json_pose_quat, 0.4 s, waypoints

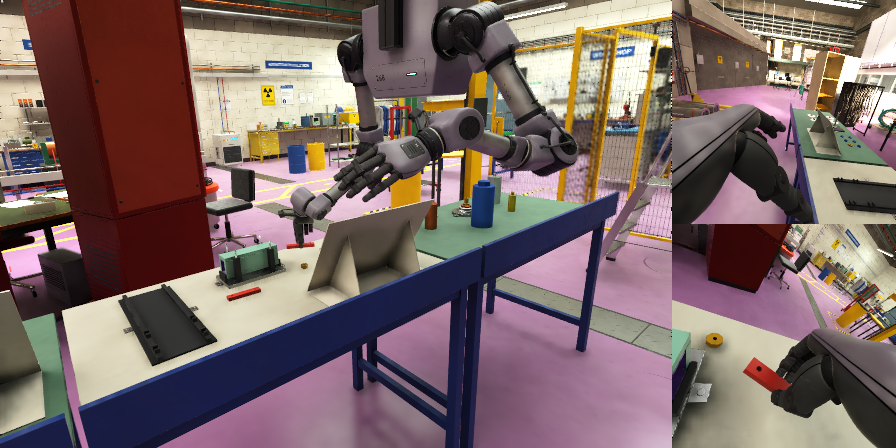R 189 -413 69, 0 0 -100, -46 -89 0, 16, tips 14 30 124, 22 61 125, 5 61 125, -12 43 56, -28 39 52. L 459 262 427, 40 -63 -66, -92 -32 -24, 96, tips 15 12 123, 26 -105 124, 5 -106 125, -16 -106 122, -40 -102 103. Base. Camera 954 844 569, -58 -77 -28, -79 61 -4
{"right": {"position": [0.189, -0.413, 0.069], "rotation": [0.001, -0.971, 0.239, 0.000], "gripper": 0.016, "thumb": [0.014, 0.030, 0.124], "index": [0.022, 0.061, 0.125], "middle": [0.005, 0.061, 0.125], "ring": [-0.012, 0.043, 0.056], "little": [-0.028, 0.039, 0.052]}, "left": {"position": [0.459, 0.262, 0.427], "rotation": [0.137, 0.715, -0.566, 0.386], "gripper": 0.096, "thumb": [0.015, 0.012, 0.123], "index": [0.026, -0.105, 0.124], "middle": [0.005, -0.106, 0.125], "ring": [-0.016, -0.106, 0.122], "little": [-0.040, -0.102, 0.103]}, "base": [0.000, 0.000, 0.000]}

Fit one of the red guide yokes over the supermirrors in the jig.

{"right": {"position": [0.190, -0.413, 0.162], "gripper": 0.001, "thumb": [0.020, 0.067, 0.107], "index": [0.021, 0.043, 0.118], "middle": [0.005, 0.043, 0.116], "little": [-0.027, 0.039, 0.052]}}
